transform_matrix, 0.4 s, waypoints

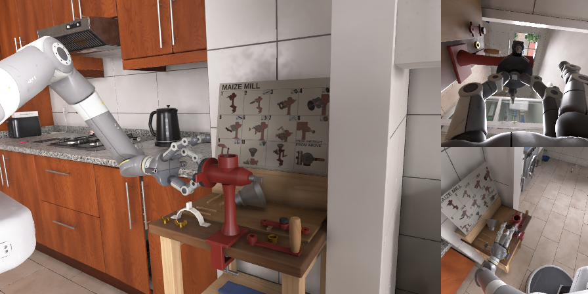R 604 -13 168, 14 -99 1, 5 1 100, 20, tips 0 -23 175, 30 95 176, 0 20 177, -30 94 176. Base. Camera 9 -628 389, 73 66 -18, 66 -75 -4
matrix: 0.989 0.046 0.141 0.604 0.141 0.014 -0.990 -0.013 -0.048 0.999 0.008 0.168; gripper: 0.020; thumb: 0.000 -0.023 0.175; index: 0.030 0.095 0.176; middle: 0.000 0.020 0.177; ring: -0.030 0.094 0.176
base: 0.000 0.000 0.000

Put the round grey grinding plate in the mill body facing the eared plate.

matrix: 0.989 0.045 0.140 0.604 0.140 0.017 -0.990 -0.013 -0.047 0.999 0.011 0.168; gripper: 0.025; thumb: 0.000 -0.026 0.175; middle: 0.000 0.024 0.177
base: 0.000 0.000 -0.001
